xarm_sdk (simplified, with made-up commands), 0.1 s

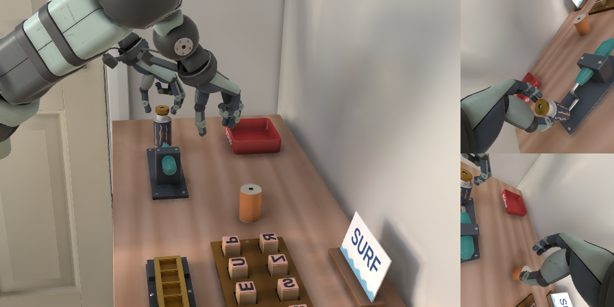R 456 -187 993, 0 0 -100, 98 18 0, 45, tips 13 10 104, 20 68 105, 5 68 105, -9 34 55. L 474 64 935, -1 0 -100, -88 47 1, 40, tips 13 -13 104, 20 -66 105, 5 -66 105, -8 -34 55. Base. Camera -70 -1038 1415, 50 75 -43, 84 -54 3
right.set_servo_cartesian([455.8, -187.2, 992.5, -179.8, 0.1, 100.1])
right.set_gripper_position(476)
right.move_thumb(12.5, 10.4, 104.4)
right.move_index(19.8, 67.9, 105.1)
right.move_middle(5.1, 68.5, 104.9)
right.move_ring(-8.7, 33.7, 55.4)
left.set_servo_cartesian([474.1, 64.1, 935.4, 179.6, -0.1, -118.3])
left.set_gripper_position(426)
left.move_thumb(12.6, -12.9, 104.5)
left.move_index(19.9, -65.8, 105.1)
left.move_middle(5.2, -66.0, 105.2)
left.move_ring(-8.2, -33.8, 55.0)
base.move(0.0, 0.0, 0.0)

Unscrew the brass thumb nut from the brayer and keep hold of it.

right.set_servo_cartesian([455.4, -187.9, 992.8, -179.9, 0.0, 100.1])
right.set_gripper_position(473)
right.move_thumb(12.7, 10.3, 104.4)
right.move_index(19.7, 68.0, 105.1)
right.move_middle(5.1, 67.9, 104.8)
right.move_ring(-8.5, 33.7, 55.7)
left.set_servo_cartesian([474.3, 64.1, 936.3, 179.7, -0.3, -146.3])
left.set_gripper_position(427)
left.move_thumb(12.7, -13.1, 104.3)
left.move_index(20.0, -66.0, 105.3)
left.move_middle(5.2, -66.6, 105.3)
left.move_ring(-8.2, -33.8, 55.1)
base.move(-0.1, -0.1, 0.0)
